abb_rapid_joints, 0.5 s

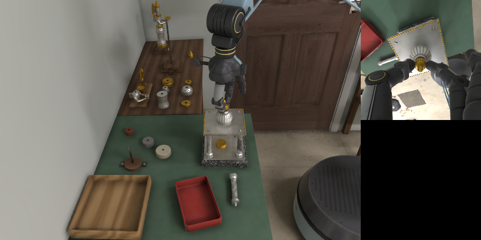R joints 11 55 72 93 126 -73 -8, 658 376 225, 1 0 -100, -18 -98 -1, 21, tips 0 -24 176, 30 95 176, 0 20 178, -30 99 175. Torso joints 510. Camera 512 1175 808, 28 -73 -62, -95 -30 -8
MoveAbsJ [10.9,54.8,72.0,92.8,125.7,-73.3,-8.5], vmax, fine, tool0;
g_MoveTo 20.5;
Set_thumb [0.0,-23.8,176.2];
Set_index [30.3,95.4,175.8];
Set_middle [0.0,20.0,177.7];
Set_ring [-30.3,99.4,174.9];
Set_torso [510.3];

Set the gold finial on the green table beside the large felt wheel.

MoveAbsJ [12.6,61.1,79.2,92.6,118.8,-79.6,-56.2], vmax, fine, tool0;
g_MoveTo 5.5;
Set_thumb [0.0,-12.7,172.7];
Set_index [30.3,94.9,176.0];
Set_middle [0.0,6.2,172.6];
Set_ring [-30.3,99.2,175.0];
